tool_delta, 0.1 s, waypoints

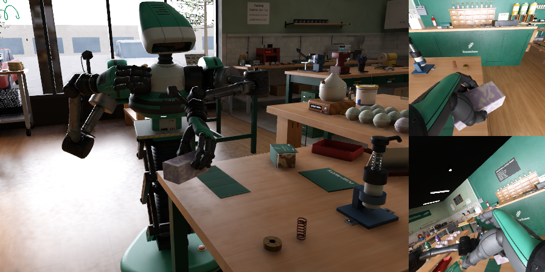R -185 94 986, 94 19 29, 35 -43 -83, 96, tips 15 -12 123, 21 106 124, 4 106 125, -13 107 122, -28 104 102. L -53 305 835, -41 81 -41, -64 6 76, 55, tips 15 -12 124, 20 -83 125, 4 -81 125, -13 -78 121, -27 -88 110. Base. Camera 1269, -1 27 96, 100 2 0

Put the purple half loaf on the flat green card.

R500500500 L500500499500500500486t503468493i501518497m500511497r500504499l500499500 B481567436
